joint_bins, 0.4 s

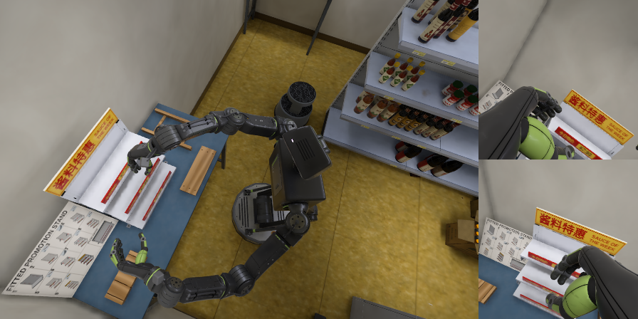R joints 119 -6 -78 31 74 -84 66, 649 32 612, 14 34 -93, 93 -37 0, 22, tips 15 28 124, 24 65 126, 6 65 126, -10 40 66, -21 39 60. L joints 70 41 -21 70 87 -57 47, 665 271 587, 29 -92 -25, -96 -27 -13, 56, tips 15 -11 124, 21 -82 125, 4 -82 125, -12 -83 121, -27 -85 109. Torso joints 451. Base. Camera 358 328 1394, -8 -40 -91, -100 3 8

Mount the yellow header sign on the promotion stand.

done
